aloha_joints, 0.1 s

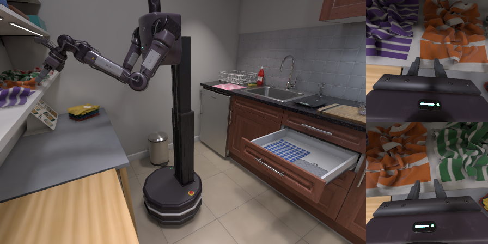R joints 31 0 -16 96 19 -82 -2, 686 -138 1236, 70 3 -71, 0 -100 -4, 35. L joints 34 2 -26 94 15 -82 12, 678 80 1236, 70 -3 -71, 0 -100 4, 36. Torso joints 940. Base. Camera 492 1123 1356, -44 -81 -39, -88 48 -2
[0.591, 0.031, -0.457, 1.644, 0.270, -1.438, 0.212, 0.32, 0.544, -0.008, -0.276, 1.668, 0.326, -1.423, -0.030, 0.32, 0.940, 0.000, 0.000, 0.000]

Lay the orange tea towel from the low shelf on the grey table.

[0.602, 0.017, -0.447, 1.607, 0.263, -1.413, 0.209, 0.32, 0.555, -0.022, -0.260, 1.630, 0.315, -1.397, -0.036, 0.32, 0.940, 0.000, 0.000, 0.000]
